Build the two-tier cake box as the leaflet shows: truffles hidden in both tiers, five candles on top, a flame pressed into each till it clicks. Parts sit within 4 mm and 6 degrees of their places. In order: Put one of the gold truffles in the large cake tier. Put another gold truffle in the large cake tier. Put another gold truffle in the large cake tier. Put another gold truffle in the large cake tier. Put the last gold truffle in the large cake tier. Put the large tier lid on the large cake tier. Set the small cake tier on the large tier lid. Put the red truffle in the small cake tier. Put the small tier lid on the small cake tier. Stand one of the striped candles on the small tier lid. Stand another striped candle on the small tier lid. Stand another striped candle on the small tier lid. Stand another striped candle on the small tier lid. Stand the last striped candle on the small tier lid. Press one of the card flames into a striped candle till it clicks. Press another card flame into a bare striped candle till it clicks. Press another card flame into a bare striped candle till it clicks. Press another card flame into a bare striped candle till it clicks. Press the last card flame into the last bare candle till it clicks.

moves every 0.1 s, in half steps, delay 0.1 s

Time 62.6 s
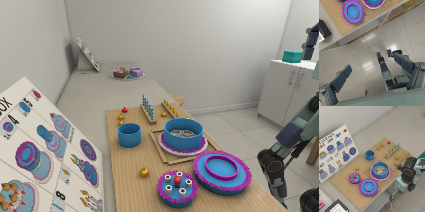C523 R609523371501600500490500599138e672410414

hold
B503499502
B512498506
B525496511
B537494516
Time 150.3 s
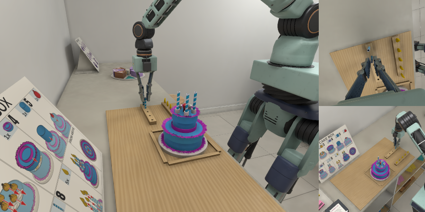C523 R485578449501600500595499531014e544454413

hold
hold
R500500500500500500493
hold
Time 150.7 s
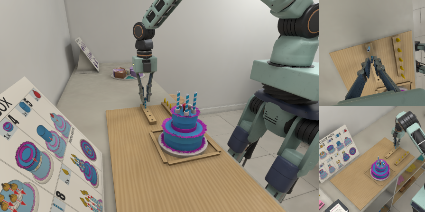C523 R485578449500600500595500531014e544454413

hold
hold
R500496500
R500470500
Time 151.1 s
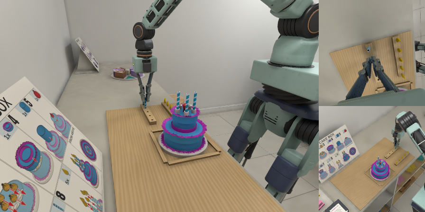C523 R485577449500600500595500531007e544453413

R501440497e521468489
R510418485e535452481
R522414470e546444475
R538430448e556442465
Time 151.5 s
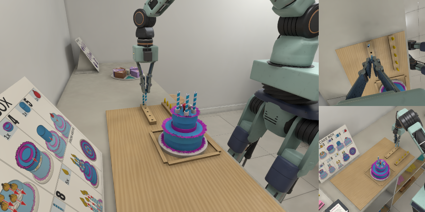C523 R487564447500600500595500531007e548447411

R552450429e561444458
R561462419e565448456
R561464419e568452461
R561462419e572454466
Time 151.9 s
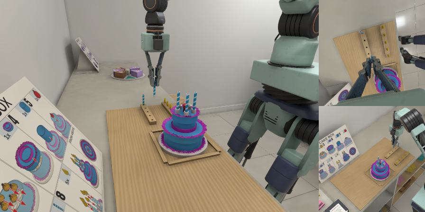C523 R500552429500600500595500531007e566432400

R561464419e572458470
R560464418e574460476
R558464419e573464483
R559462420e574466490
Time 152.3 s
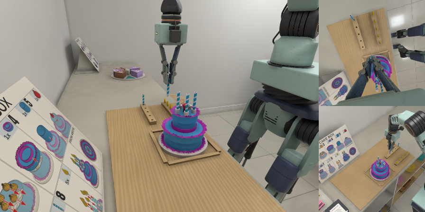C523 R511545414500600500595500531007e578425396

R559466420e572468495
R559476423e562476496
R550492432
R531516456
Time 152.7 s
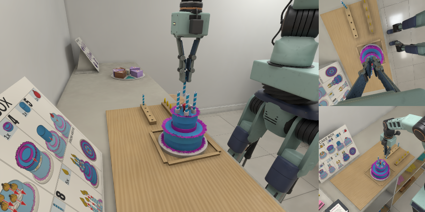C523 R524539397500600500595500531007e594418394

R514532483
R501526497
R500508500498500501500
hold
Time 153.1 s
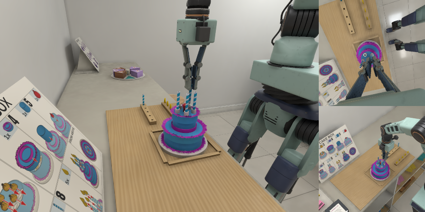C523 R526543393500600500595499531007e595418392

hold
R497502499
R500504500
R502506499
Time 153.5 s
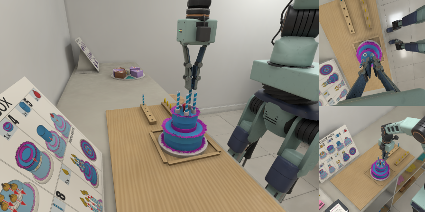C523 R527544393500600500595500531007e595418392

R504508498
R502510499
R500512500
R500512500
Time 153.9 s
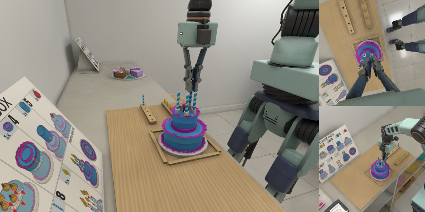C523 R527545393500600500595500531007e594419392

R500512500
R500510500
hold
R500502500
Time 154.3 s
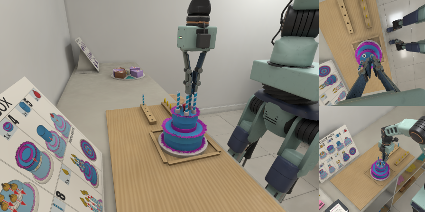C523 R527548393500600500595500531007e593420391

hold
hold
R500500500500500500506
hold
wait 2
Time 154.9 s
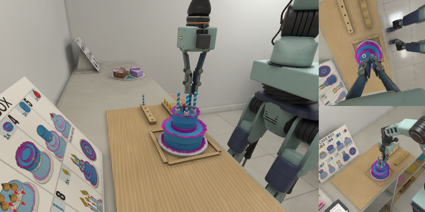C523 R527548393500600500595500531013e593420391

R500494500
R500468500
R496440502
R491428516
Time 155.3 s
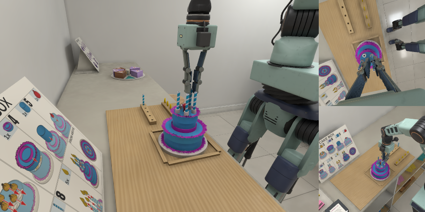C523 R527545393500600500595500531014e595419392

R478434535
R460476556
R447516574
R443538583
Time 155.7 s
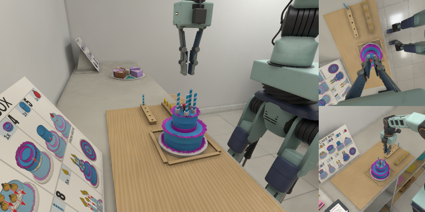C523 R522533400500600500595501531014e596416398

R443540583
R444538585
R444538582e427538508
R442538586
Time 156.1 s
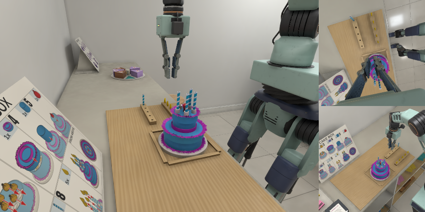C523 R510541418501600499595500531014e580423398

R443538583
R443538583
R443538583
R442538581
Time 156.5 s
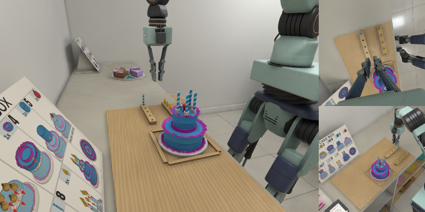C523 R497550437501600499595500531014e563433404

R443540580
R449550575
R459562559
R475576534
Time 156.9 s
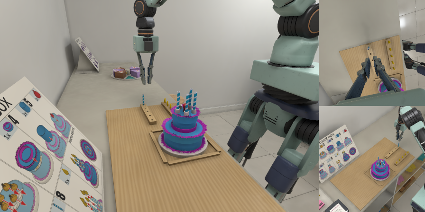C523 R484561456501600499595499531014e547448416

R491580512
R497564499
R499544498
R500522500
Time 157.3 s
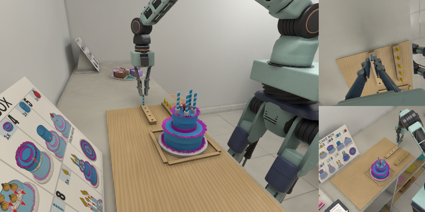C523 R482575459500600500595500531014e542455419

hold
hold
hold
hold
